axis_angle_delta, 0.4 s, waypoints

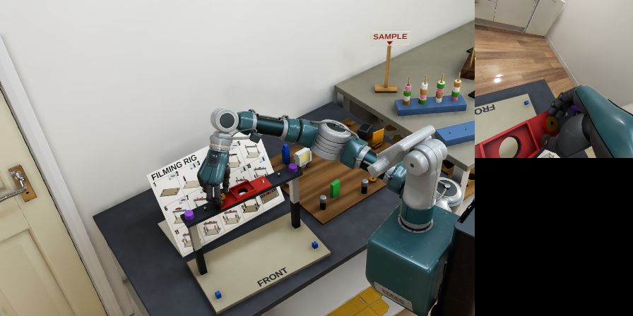R 558 167 1054, 0 0 -100, -30 95 0, 32, tips 15 23 125, 23 70 125, 6 71 125, -10 40 66, -21 39 59. Base. Camera -286 852 2085, 57 -52 -64, -73 -67 -11

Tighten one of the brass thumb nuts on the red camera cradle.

position: 0.1 0.2 0.2; rotation: 0.02 -0.02 1.00 17.9; gripper: 3.2; thumb: 0.0 0.0 0.0; middle: 0.0 0.0 -0.1; ring: 0.0 0.0 0.0; little: 0.0 0.1 -0.1
